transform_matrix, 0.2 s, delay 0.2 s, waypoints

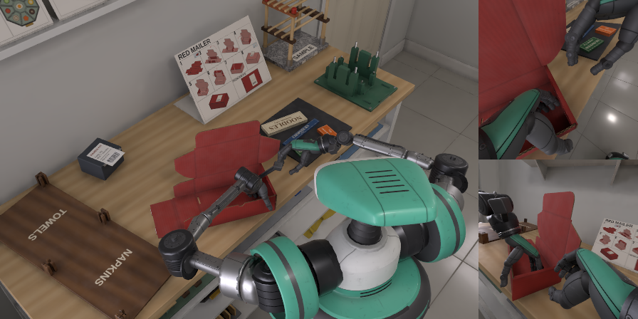R 536 -96 115, -6 56 -82, 75 57 34, 29, tips 15 25 124, 21 71 125, 4 66 125, -12 68 122, -28 71 109. L 494 0 38, -27 -32 -91, -96 17 23, 70, tips 15 -4 124, 21 -89 125, 4 -89 125, -12 -90 122, -28 -92 108. Base. Camera -445 531 1330, 64 -29 -71, -42 -91 0
right matrix: -0.660 0.749 -0.056 0.536 0.598 0.569 0.564 -0.096 0.455 0.338 -0.824 0.115; gripper: 0.029; thumb: 0.015 0.025 0.124; index: 0.021 0.071 0.125; middle: 0.004 0.066 0.125; ring: -0.012 0.068 0.122; little: -0.028 0.071 0.109
left matrix: -0.084 -0.959 -0.272 0.494 -0.930 0.173 -0.324 0.000 0.358 0.226 -0.906 0.038; gripper: 0.070; thumb: 0.015 -0.004 0.124; index: 0.021 -0.089 0.125; middle: 0.004 -0.089 0.125; ring: -0.012 -0.090 0.122; little: -0.028 -0.092 0.108
base: 0.000 0.000 0.000

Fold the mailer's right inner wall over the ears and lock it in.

right matrix: -0.759 0.645 -0.089 0.532 0.539 0.699 0.470 -0.088 0.366 0.309 -0.878 0.116; gripper: 0.011; thumb: 0.017 0.042 0.120; index: 0.021 0.060 0.123; middle: 0.004 0.063 0.124; ring: -0.012 0.069 0.122; little: -0.028 0.070 0.109
left matrix: -0.092 -0.957 -0.276 0.494 -0.929 0.183 -0.322 0.000 0.358 0.227 -0.906 0.038; gripper: 0.071; middle: 0.004 -0.090 0.125
